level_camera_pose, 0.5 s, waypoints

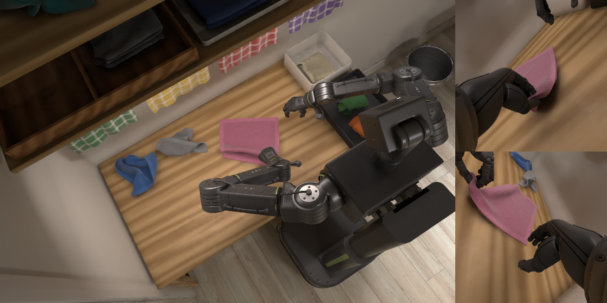R 150 1391 702, 0 100 0, -99 0 16, 42, tips 12 12 105, 18 67 105, 3 67 106, -11 67 102, -23 69 92. L 41 1428 522, -4 100 8, 39 9 -92, 3, tips 15 -33 102, 18 -49 105, 3 -49 104, -10 -44 102, -24 -46 91. Base. Camera 2288, -9 93 36, 100 10 0
R538848425500600500401500516042t500500500i500500500m500500500r500500500l500500500 L510857381496600508539509408003t500500500i500500500m500500500r500500500l500500500 B500500500

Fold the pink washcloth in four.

R526854428501600500401501514042 L510857381496600508539509408000t499492497i499507498m500502499
